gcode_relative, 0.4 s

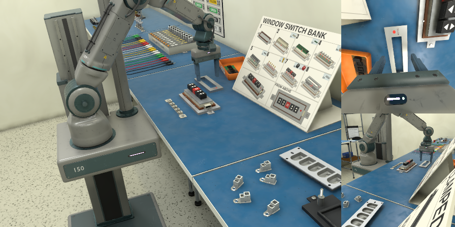R -95 507 41, 0 0 -100, 6 -100 0, 72. Base. Camera 1250 28 601, -87 20 -45, 28 95 -12

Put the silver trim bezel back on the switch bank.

G91 G1 X-0.6 Y-0.6 Z-10.2
